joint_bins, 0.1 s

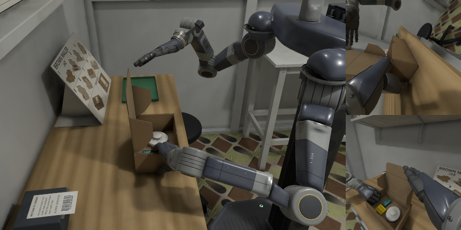R joints 54 58 -48 119 73 -73 38, 462 -105 250, 13 64 -76, 92 21 33, 30, tips 55 104 74, 27 144 97, 4 154 102, -18 145 98, -39 121 88. L joints 55 45 -68 89 89 -70 -91, 512 119 18, 45 -28 -85, 17 96 -22, 6, tips 14 -36 124, 20 -57 124, 4 -58 124, -13 -58 121, -27 -61 109. Torso joints 552. Base. Camera 595 849 678, -14 -84 -53, -99 16 0

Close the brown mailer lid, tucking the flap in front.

117 143 126 129 113 120 146 79 128 128 128 128 128 128 128 128 128 128 128 128 128 128 128 128 128 128 128 128 128 128 0 128 128 128 128 128 128 128 128 128 128 128 128 128 128 128 128 128 128 128
